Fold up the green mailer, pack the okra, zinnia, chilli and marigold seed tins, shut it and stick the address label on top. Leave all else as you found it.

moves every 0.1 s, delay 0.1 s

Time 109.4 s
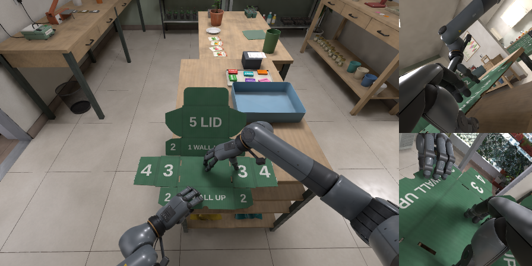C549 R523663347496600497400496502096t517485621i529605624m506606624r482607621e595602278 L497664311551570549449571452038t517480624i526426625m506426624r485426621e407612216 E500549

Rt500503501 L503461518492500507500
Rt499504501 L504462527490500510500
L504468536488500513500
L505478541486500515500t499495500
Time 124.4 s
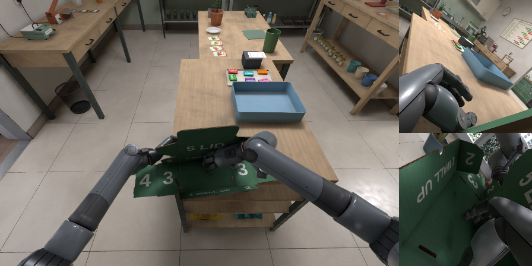C549 R523662346496597524400497497096t519488621i529601625m506608624r482608621e600604268 L489651361596527493493500400021t517472623i525435625m506435625r486434621e420620256 E500549

Rt507503501r500501500 L482503501502490502500t498514499i501494500m500493500r499494500
Rt506503501 L483503501501490502500t498509500i500499500m500499500r500499500
Rt505504501 L482502501501491502500t499514499i501494500m500494500r499494500
Rr500499500 L482502501501491502500t499510500i500498500m500499500r500498500e492499486
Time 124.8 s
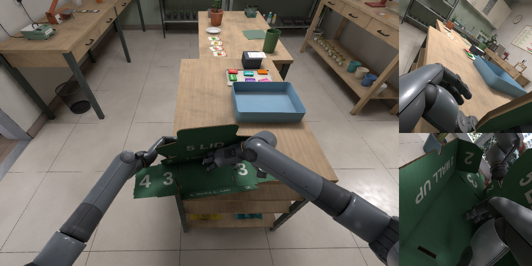C549 R523662346496597524400497498096t520487621i528600625m506608624r482609621e600604268 L480651362595531508507502400032t516479623i526430625m506430625r485430621e417620249 E500549

Rt504504501 L483503502501493501500t499514499i501493500m500493500r499493500
Rt503504501i499491502 L486505503500497501500t499511500i500497500m500497500r500497500
Rr500499501 L486506505500500501500t499515499i501492500m500492500r499492500
Rt502504501 L486505506t498512500i500496500m500496500r500496500
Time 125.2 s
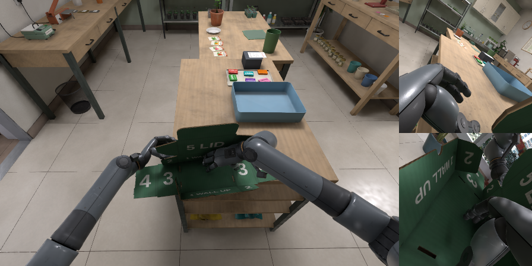C549 R523662346496597524400497498096t520487621i528600625m506608624r482608620e600604269 L474651363593533515514504401046t517487623i526425625m506425625r485424621e415619247 E500549

L487505506t498514499i501492500m500492500r499492500
Rt501504501r500498501 L487505505
Ri499492501 L488504505499501501500t499511499i501493500m500493500r499493500
Rt500504501i499493501r500499500 L490502504i500495500m500495500r500495500
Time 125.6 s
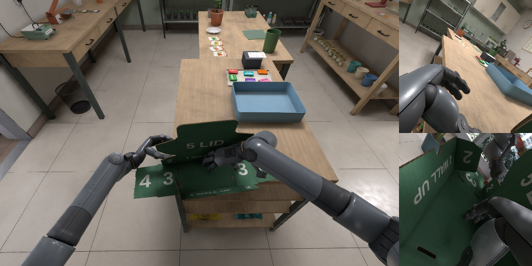C549 R523662346497597523400497500096t520488621i528600625m506608624r482607622e600604268 L468653365593533514514504401066t516499623i527417625m506417625r484416621e414619249 E500549

L493502502499501499500t500507499i501494500m500494500r499494500
Rt500504501i499492502 L497502499498501497500t501504499m500495500
Rt500504501 L501501497498501495500t501505499i501495500m500494500r500495500
Rt499504501 L504501495497501495500t501503500
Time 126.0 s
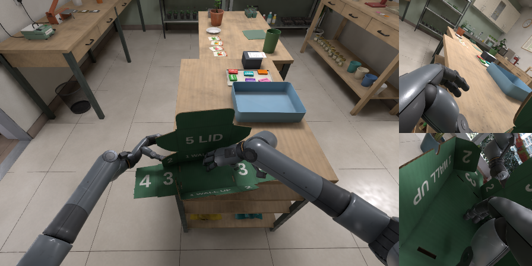C549 R523662346497597523400496501096t519488621i528600625m506608624r482606621e600604268 L466653365594532512512502401077t516505622i527411625m506411625r484411621e414618249 E500549

L505500495496501495500t501504500i500495500m500496500r500495500
Rt499504501i499493501 L506500496496501495500t502503500i500497500r500497500
Rt499504501 L509501496496502495500t503506500i500496500m500496500r500496500
Rt498504501i499494501 L512501497495502495500
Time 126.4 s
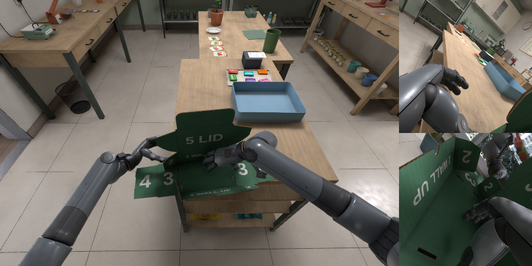C549 R523662346496597523400496501096t519488621i528599625m506608624r482606621e600604268 L467652362596525510511497401080t515503623i528406625m506406625r483406621e414619248 E500549

L516500500495503494500t504506500
Ri499493501 L520499503495506493500t503503499
Rt498505501 L516500504496505495500
Ri499492502 L508501504498502498500t502499500
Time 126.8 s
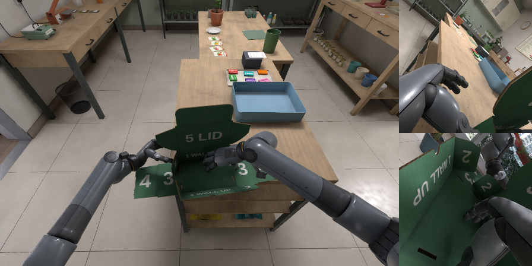C549 R523662346496597523400496501096t518488622i528599625m506608624r482606621e600604268 L474651361599516501503489401088t518507623i528403625m506403625r483403621e417619251 E500549

Ri499491502 Lt501499500
Rt498504500 L500501502500500500500t500498501
Ri499492501 Lt499498500
Lt499498500
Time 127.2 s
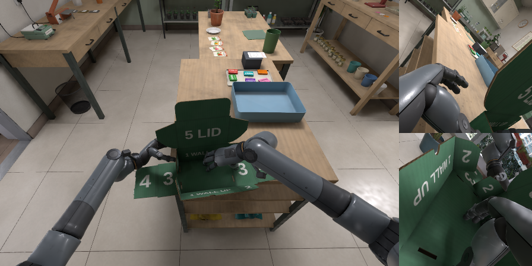C549 R523662346497597523400496501096t518488622i528600625m506608624r482606621e600604268 L475651361599515500502489401086t519506623i528403625m506403625r483403621e417619252 E500549

Rt498504501i499492502
Ri499491502 Lt498498501
Rt497504501
L502502502t499497501i500502500m500502500r500502500
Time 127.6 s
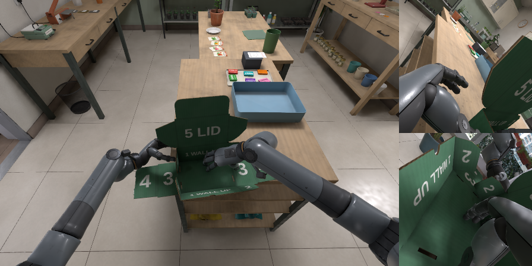C549 R523662346496597523400496501096t517488621i528599625m506608624r482606621e600604268 L475651361599515500502489401084t518504623i528403625m506403625r483403621e417619252 E500549

L505503500t500493501m500501500
L509503498500499500500t500486501i500505501m500503500r500503500
Rt499505501 L510503497500498500500t500476500i499511501m500505500
L510502498t500478499i499511501m500506500r500504500
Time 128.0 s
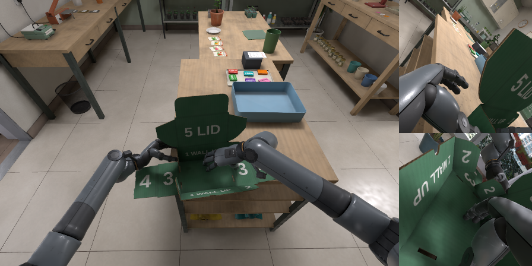C549 R523662346496597523400496501096t516488621i528599625m506608624r482606621e600604268 L476651360599515500502489401076t518498624i528406625m506404625r483405621e417620251 E500549

L510502499500499501500t501474496i499515499m500509499r500504500
Ri499491502 L509502499501500502500t501482496i499514498m500512499r501506500
L508503499502500503500t499520500i500496499m500502500
Rt500504501 L508502500503500503500t498524501i500497500m500503501r501508500
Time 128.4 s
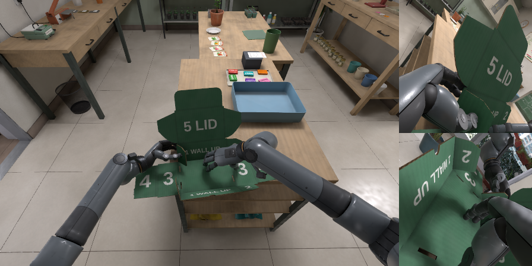C549 R523662346496597523400496501096t516488621i528600625m506608624r482606621e600604268 L480651359599516502504490401036t518471622i526421625m506414624r484410621e418620249 E500549

L508501500503500502500t498529500i501493500m500499501r500505500
Ri499492501 L508501500503499502500t499512499i500502500m500505500r501506500
L508501499503498503500t500492500i500504500m500501500
L507501499503498503500t501484500m500501499r500504500
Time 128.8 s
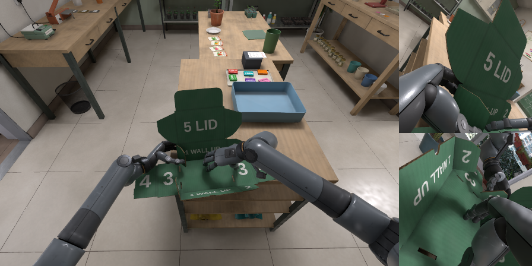C549 R523662346496597523400496501096t516488621i528599625m506608624r482606621e600604268 L483652358598520503504495400064t516497623i527416625m506417625r484417621e419621247 E500549

Ri499491502 L506502499502499503500
Rt500505501i499490502 L506501499502500502500t501493500i500503500r500503500
L505501499502499502500t500494500i500506499m500502500r500503500
Ri499491502 L505502500502499502500t500494500i500507499m500503500r500504500e497499498
